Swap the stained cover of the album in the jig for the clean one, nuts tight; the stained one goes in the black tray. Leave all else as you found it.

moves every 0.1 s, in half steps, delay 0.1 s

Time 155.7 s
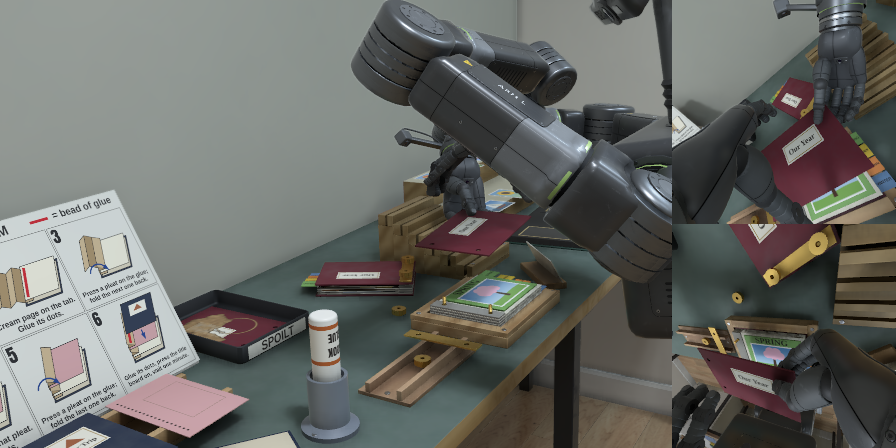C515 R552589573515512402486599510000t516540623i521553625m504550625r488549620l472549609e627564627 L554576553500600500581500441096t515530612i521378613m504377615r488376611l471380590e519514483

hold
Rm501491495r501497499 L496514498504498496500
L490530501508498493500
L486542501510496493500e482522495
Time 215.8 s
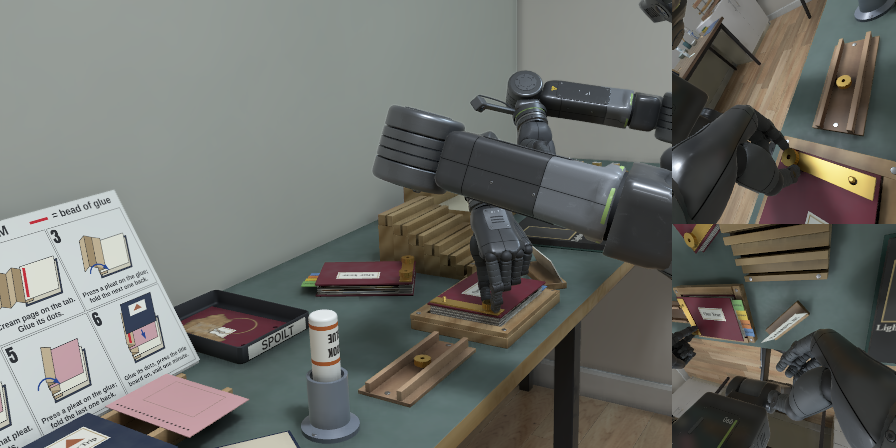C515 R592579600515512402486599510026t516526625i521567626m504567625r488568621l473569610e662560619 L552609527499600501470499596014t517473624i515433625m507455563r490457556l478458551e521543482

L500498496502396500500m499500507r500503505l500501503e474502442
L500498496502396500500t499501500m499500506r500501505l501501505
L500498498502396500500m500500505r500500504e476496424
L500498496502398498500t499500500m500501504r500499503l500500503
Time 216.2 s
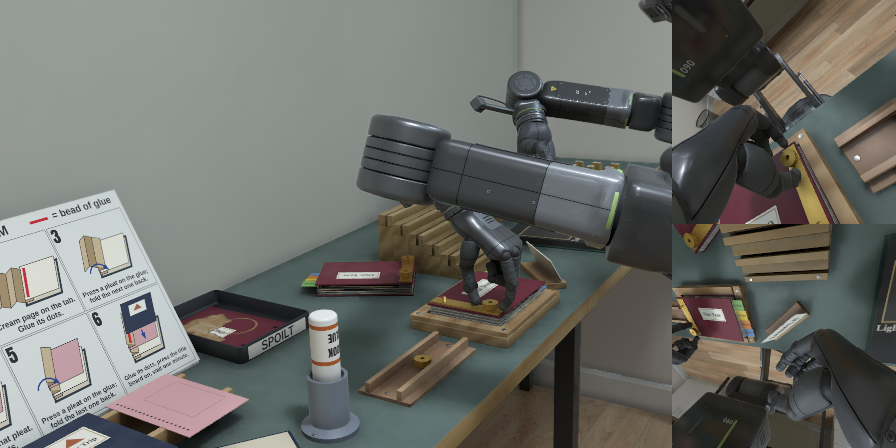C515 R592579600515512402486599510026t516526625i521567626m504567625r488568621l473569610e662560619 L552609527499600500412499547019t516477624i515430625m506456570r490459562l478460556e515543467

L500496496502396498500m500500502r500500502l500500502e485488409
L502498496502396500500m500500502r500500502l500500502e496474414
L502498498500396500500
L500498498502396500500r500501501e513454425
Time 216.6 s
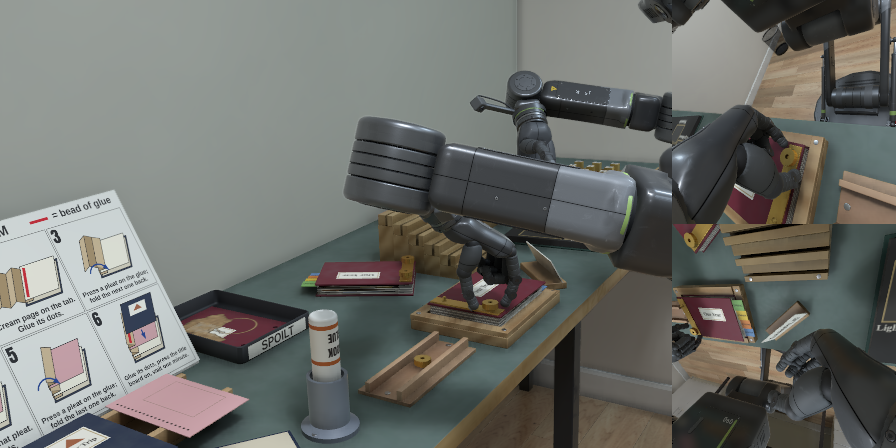C515 R592578600515512402486599510026t516526625i521567626m504567625r488568621l473569610e662560619 L551609527499600500404499471019t515477624i515430625m506457574r490459565l478460559e513539449

L500498498502400500500l501501501
L502496498502406500500e542404477
L504496498502430500500
L502496500502462500500
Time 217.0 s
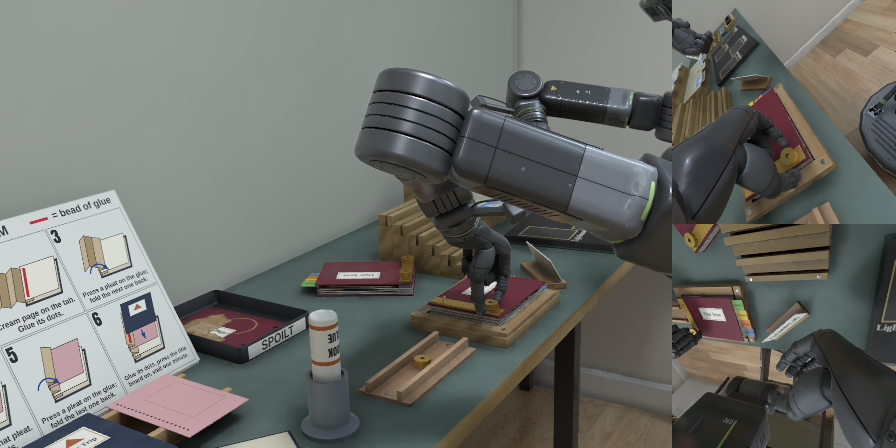C515 R592579600515512402486599510026t516526625i521567626m504567625r488568621l473569610e662560619 L551609527499600500447500415019t515477624i515430625m506457574r490460566l479461560e521521442

L500498500500476500500
L500500498500480500500
L502498496500480500500
L500498496500480502500e532460524
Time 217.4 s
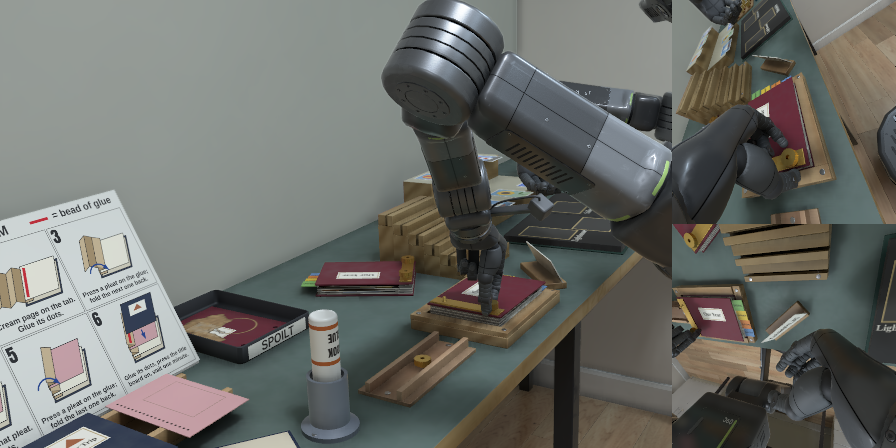C515 R592579600515512402486599510026t516526625i521567626m504567625r488568621l473569610e662560619 L552609527500600500465500406019t515477624i515430625m506457574r490460566l479461560e528511447

L500498498500480502500e519476515
L500498498500482500500e508492505
L502498496500480498500e498502496
L502500496500480498500
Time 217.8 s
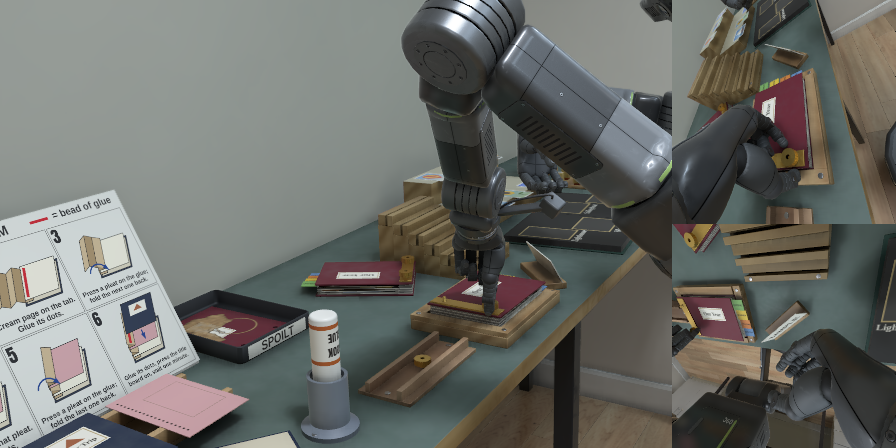C515 R592579600515512402486599510026t516526625i521567626m504567625r488568621l473569610e662560619 L552609527499600500477500403019t515477624i515430625m506457574r490460566l479461560e531507449

L502498498502472500500
L500500498500450500500
L498496500502430500500e464554497
L498496500502418502500
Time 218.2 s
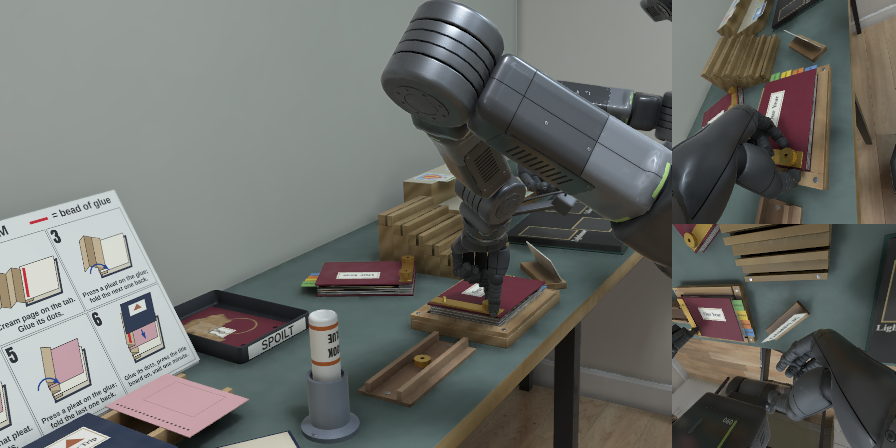C515 R592579600515512402486599510026t516526625i521567626m504567625r488568621l473569610e662560619 L552609527500600499508499400019t515477624i515430625m506457574r490460566l479461560e522519444

L500496500502406502500e499506572
L502498500500398500500
L502500500500394500500e528480614
L500500498500394500500
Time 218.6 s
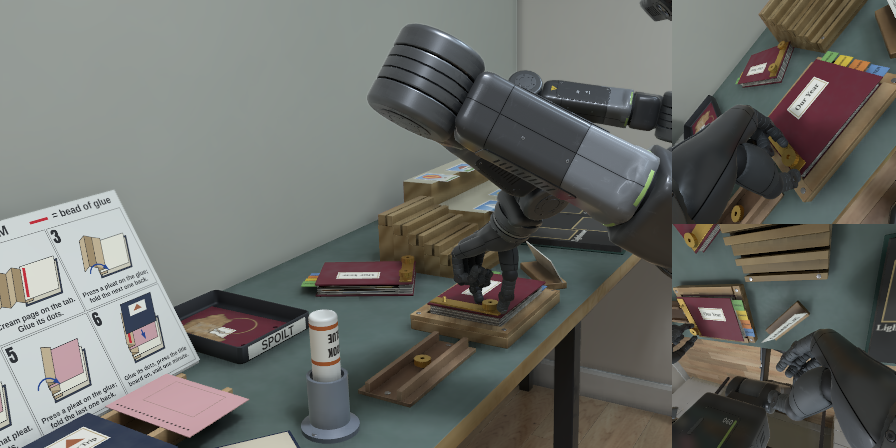C515 R592579600515512402486599510026t516526625i521567626m504567625r488568621l473569610e662560619 L552609527500600501571500430019t515477624i515430625m506457574r490460566l479461560e524519463

L500500496500394500500
L502500496498394500500
L502500496498394500500
L502498496500404500500
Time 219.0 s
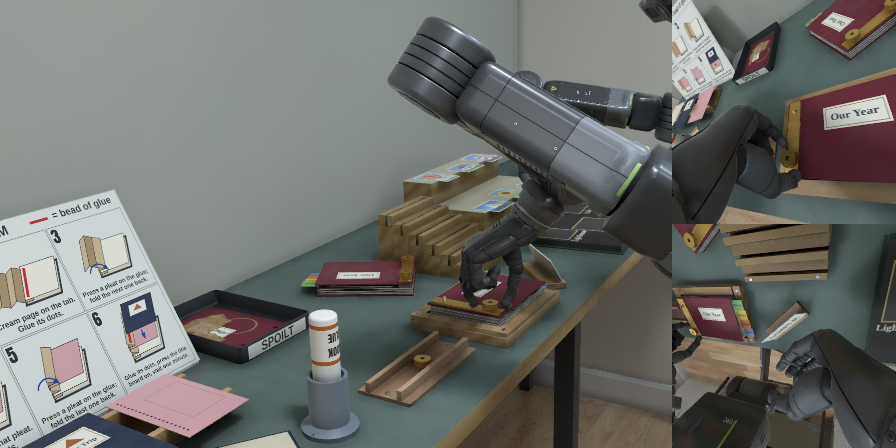C515 R592579600515512402486599510026t516526625i521567626m504567625r488568621l473569610e662560619 L551609527499600501600501492019t515477624i515430625m506457574r490460566l479461560e530520478

L502498496500418498500
L500498496500440498500
L500500498500462500500
L502500496500482500500t500495500i500503500
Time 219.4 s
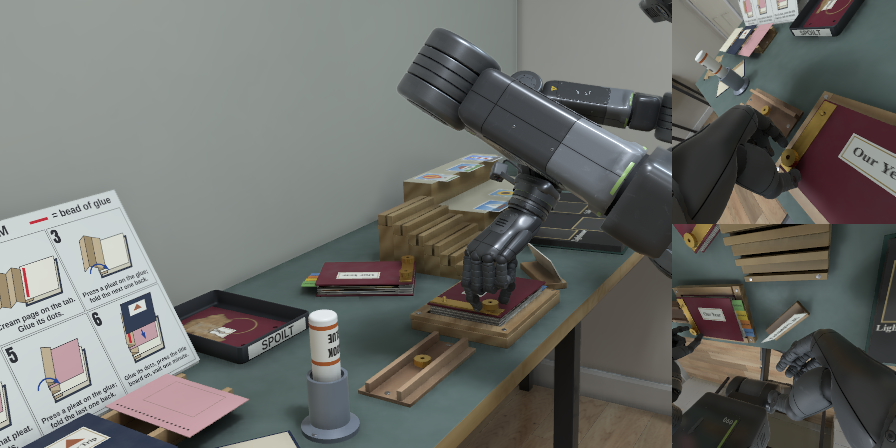C515 R592579600515512402486599510026t516526625i521567626m504567625r488568621l473569610e662560619 L551609527500600501585500553019t515477624i515430625m506457574r490460566l479461560e532523487

hold
L500498498500508500500t500495500i500503500
L500498498500516500500t500496500i500503500
L500498498500532500500t500497500i500503500e503486492
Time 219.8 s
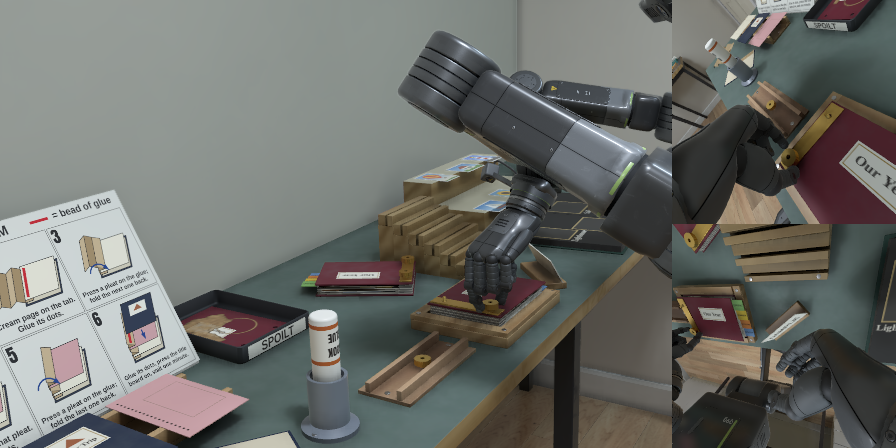C515 R592579600515512402486599510026t516526625i521567626m504567625r488568621l473569610e662560619 L552609527499600500584500554013t515472624i516432625m506457574r490460566l479461560e532523487

L500498496500554500500t500501500i500503500
L500498496500576500500t500499500i500499500
L500498496500594500500t501484495i502513496m500500498r500500499l500499498
L500498496500602500500t503470488i504526489m500500497r500500497l500500497e471494434
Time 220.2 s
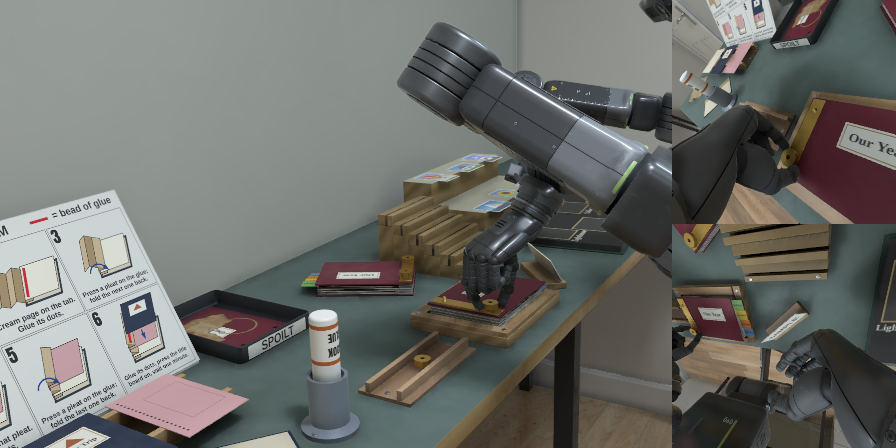C515 R592579600515512402486599510026t516526625i521567626m504567625r488568621l473569610e662560619 L552609527500600500598500520012t515472625i516434625m506457574r490460566l479461560e531521483

L500498498500602502500t504463482i506534483m500500497l501500497
L498496498500604502500t503465484i506533484m500500497r500500497l501500497e463504402
L498496498500604500500m500500497r500500497e464508386
L500496498500606500500t502468485i506531485m500500497r500500497l500500498
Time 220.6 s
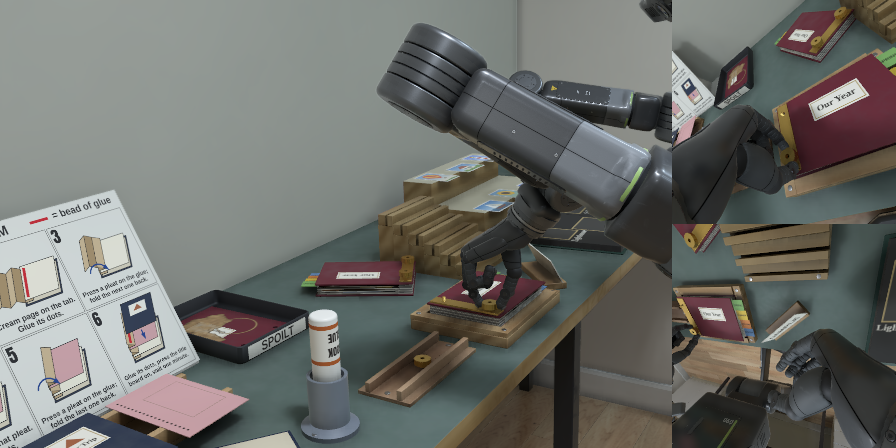C515 R592579600515512402486599510026t516526625i521567626m504567625r488568621l473569610e662560619 L551609527499600500584500446006t517468624i515436624m506457571r490460563l479461556e524521466

L500498498500606500500t502470487i505528488m500500497r500500497l500500498e478520389
L500498498502594500500t501474489i504525490m500500497l500499498e496504418
L500496498502574498500t500476491i504523491m500500497r500499497l500499498
L500498498500558498500t500479492i504521492m500500497l500499498
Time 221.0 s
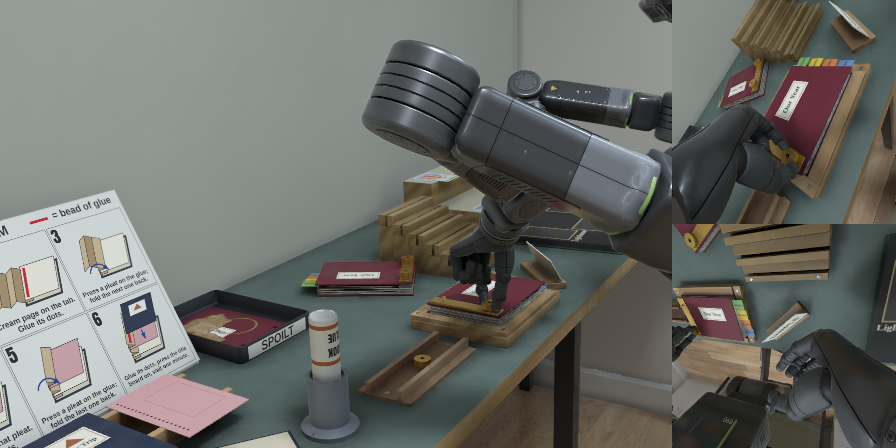C515 R592579600515512402486599510026t516526625i521567626m504567625r488568621l473569610e662560619 L551609527499600500517500401007t516468624i515436625m507456566r490460559l479460553e520522442

L502498498500554498500t500480493i503520493e533448510
L500498498500548500500t500481494i503519494m500499498r499499499l500499499e534444522
L498496500502540502500e506490506
L498496500502536502500m500499499r500498499l500499499
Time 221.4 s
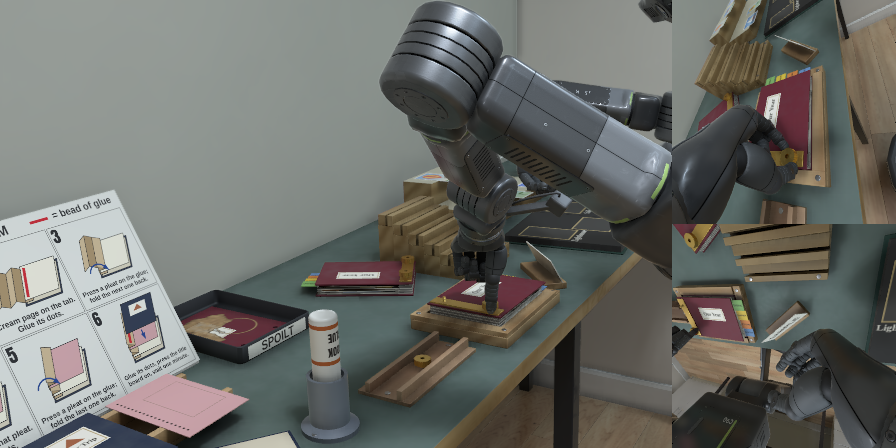C515 R592579600515512402486599510026t516526625i521567626m504567625r488568621l473569610e662560619 L552609527500600500482500402007t515468624i515436625m507456564r490459557l479459551e525514444

L500498498500534500500t501482494i503517494e453582467
L502498498500536500500t501484495i502515495
L502498498500536500500t501485495i502514495e464580481
L502498498500550500500t501486495r499499500e463596493
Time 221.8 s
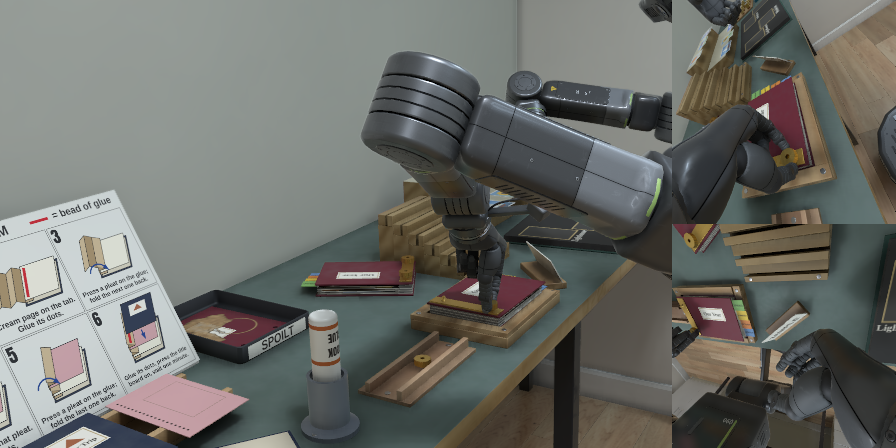C515 R591579600515512402486599510026t516526625i521567626m504567625r488568621l473569610e662560619 L551609527499600500457500410008t515469624i516436625m507455563r490457556l478458551e518528439

L502498498500572500500e467606512
L500498498500588500500t501482494i503517494
L500498498500600500500t502476491i504523491
L502496498500606502500t502473489i504526489e496530587
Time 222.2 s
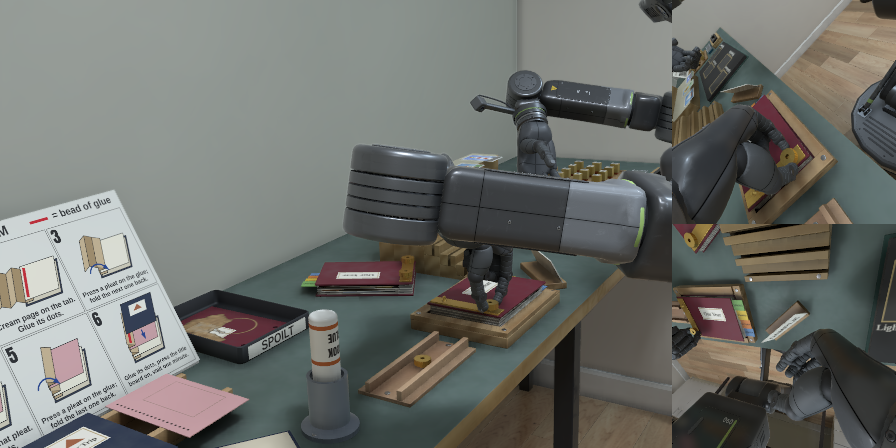C515 R592579600515512402486599510026t516526625i521567626m504567625r488568621l473569610e662560619 L551609527500600500414500449008t515469624i516436625m507455563r490457556l478458551e511550445

L504496498500606502500t503472489i504527489
L504498498500604500500t504470488i502529487e509512594
L502498496498604500500t506469487
L500498496498606502500t504472489i505525490e523492591
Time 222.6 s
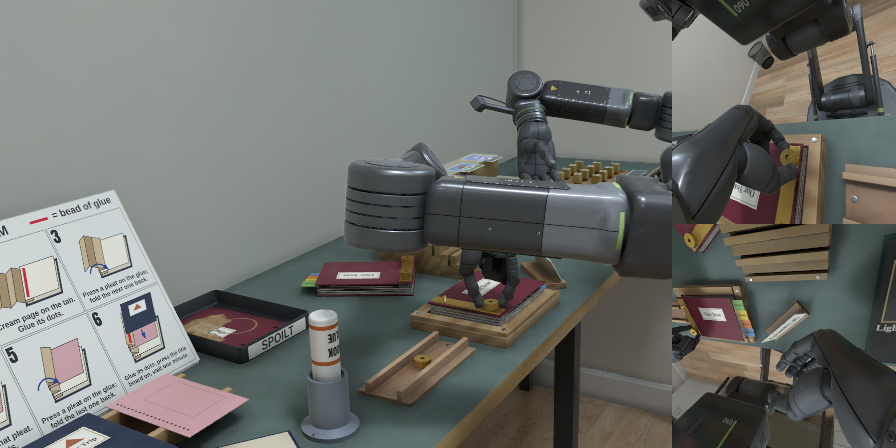C515 R592579600515512402486599510026t516526625i521567626m504567625r488568621l473569610e662560619 L552609527500600501403500525008t515469624i515437624m507455563r490457556l478458551e513553465

L502498496500606502500t503476491i504521492e528480582
L502496496500606502500t501479493i503518494e532478576
L502498496500604502500t501481494i503516495e535468570
L500498496500598502500t500483494i503515495
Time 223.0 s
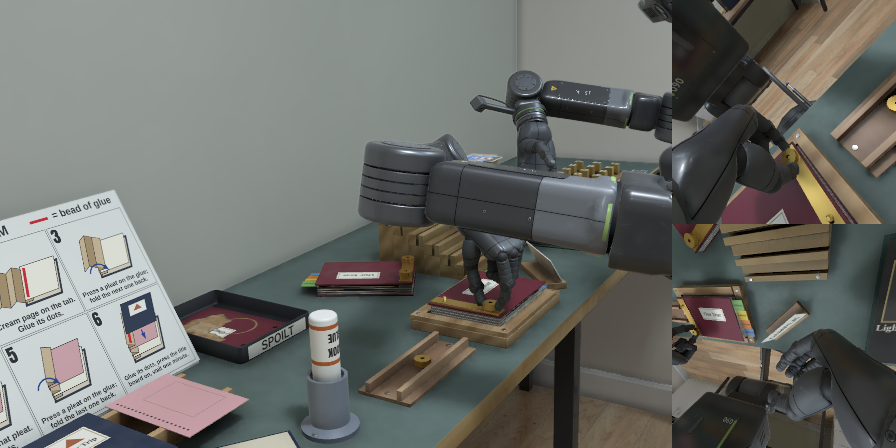C515 R592579600515512402486599510026t516526625i521567626m504567625r488568621l473569610e662560619 L552609527501600501450500586008t517469624i515437625m507455563r490457556l478458551e519548481

L500496494500584502500t499484495i502514496e523480536
L500498494500564502500t499485495e522468526
L500498496500544502500t499483495i502515495e519464519
L500496496500526502500t499484495
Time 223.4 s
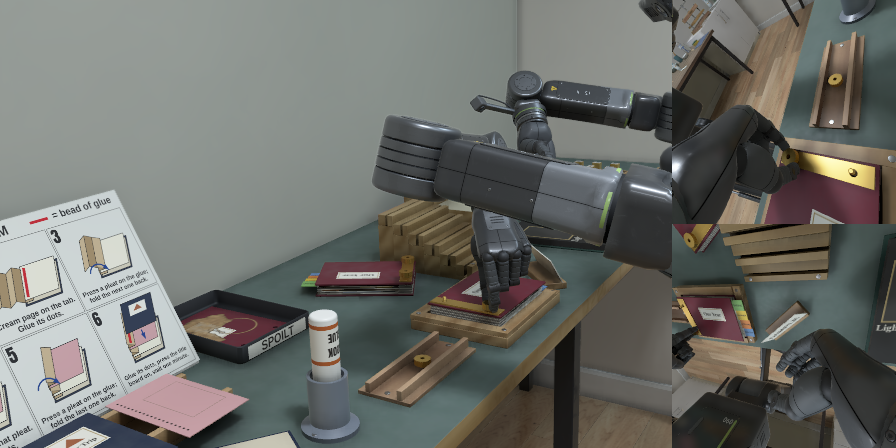C515 R592579600515512402486599510026t516526625i521567626m504567625r488568621l473569610e662560619 L552609527500600500500500600009t517469624i515436625m507455563r490457556l478458551e523544486

Lt499485495i503514495
Li502513496
hold
Lt499481494i502517494
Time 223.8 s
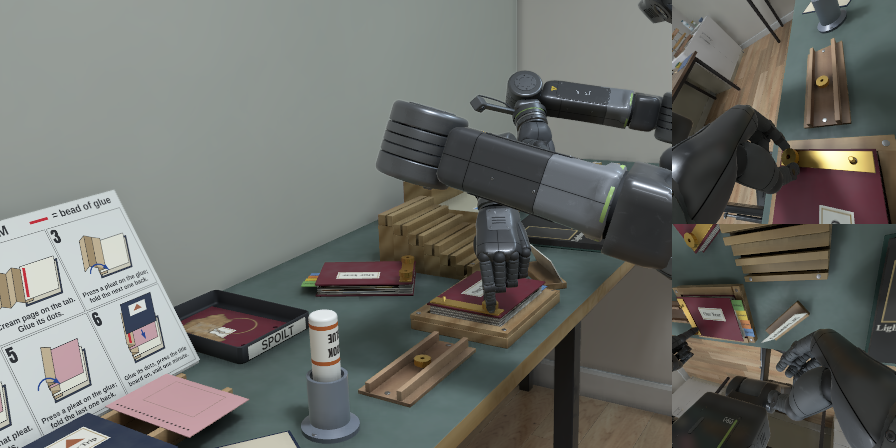C515 R592579600515512402486599510026t516526625i521567626m504567625r488568621l473569610e662560619 L552609527500600500511500599008t516469624i515436625m507455563r490457556l478458551e524542487

Lt499489497i501510497
L502498496500498500500t500498500i501502500
L502498496500492500500t501501500i501499500
L502498498500486500500t500501500i500498500
L500498498500474500500t500501500i500498500
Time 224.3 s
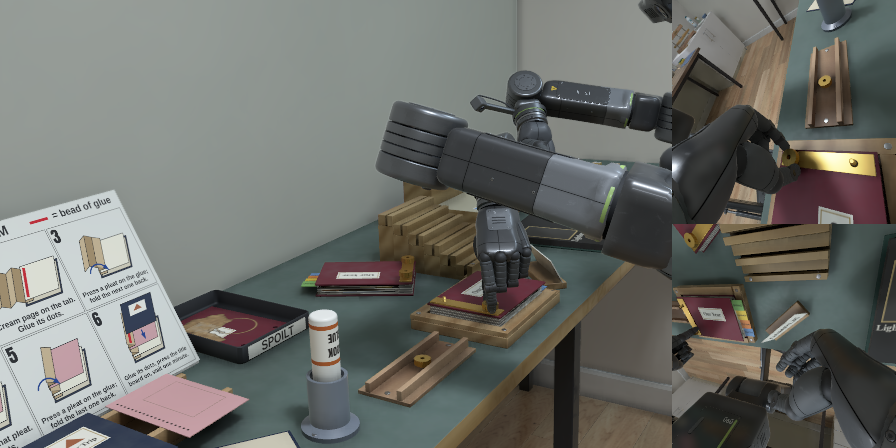C515 R592579600515512402486599510026t516526625i521567626m504567625r488568621l473569610e662560619 L552609527500600500506500600012t517472625i516435625m507455563r490457556l478458551e524542487

L500498498502450500500t500502500i500498500e491506487
L500498498502428500500t499506499i500496500m500501503r500502502l500501502
L500498496500410500500m500501506r500501503l500501503e479506461
L500498496500400500500t499503500m500500506r500502506l501502506e476502452
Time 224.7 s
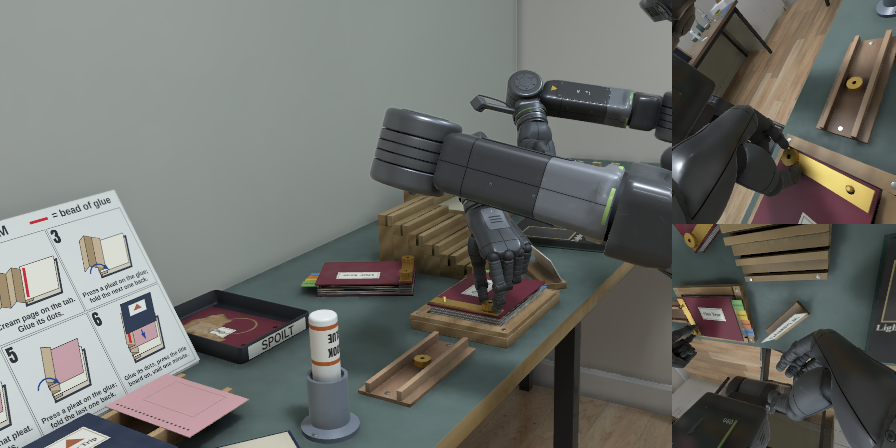C515 R592579600515512402486599510026t516526625i521567626m504567625r488568621l473569610e662560619 L552609527499600500457500590018t516477624i516431625m507456566r490458558l478459552e520544481

L498498498502396500500t499501500m500500506r500501505l500501504
L500498498502396500500i499499500m500500506r500500504l500500502e472502426
L502498496502396498500r500500502l500500502e478492419
L502498496502396498500r500500502
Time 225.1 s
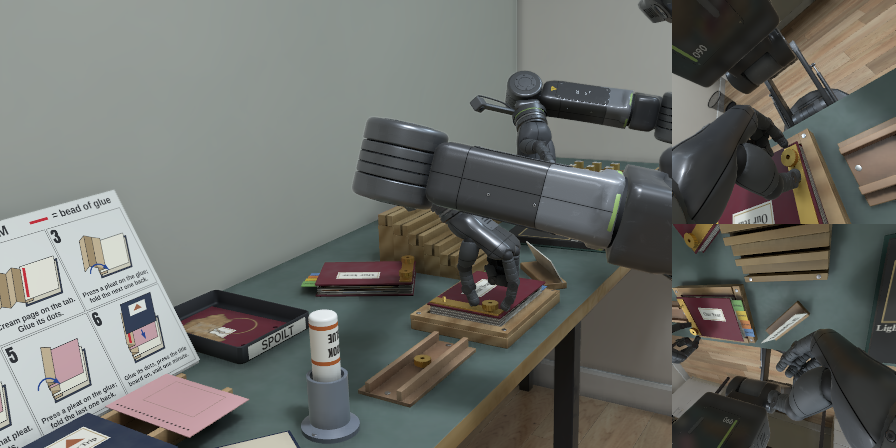C515 R592579600515512402486599510026t516526625i521567626m504567625r488568621l473569610e662560619 L552609527499600500405499533019t516477624i515429625m507456573r490459563l478460557e515543466

L500498498502396500500r500500502e490482413
L500498498500396500500l501500501
Re500500500 L500496498502398500500r500501501l501500501e506466419
L500498496502398500500
